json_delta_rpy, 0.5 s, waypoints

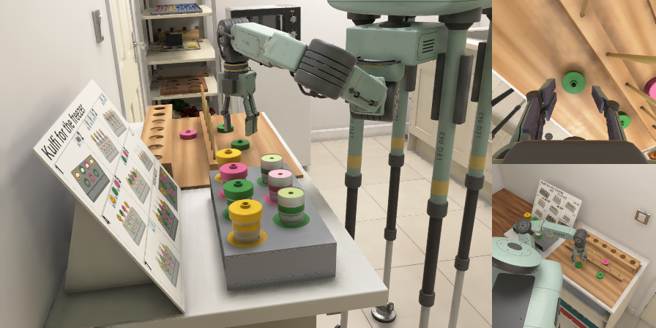R 474 -254 929, 0 0 -100, 30 -96 0, 63. Base. Camera 1230 656 1296, -60 -71 -37, -75 66 -4

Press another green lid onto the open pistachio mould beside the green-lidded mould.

{"arm": {"position": {"x": 0.2, "y": 0.5, "z": -30.4}, "rotation": {"roll": 0.0, "pitch": 0.3, "yaw": -0.4}}, "base": {"forward": 0.0, "left": -0.1, "turn_left": 0.0}}
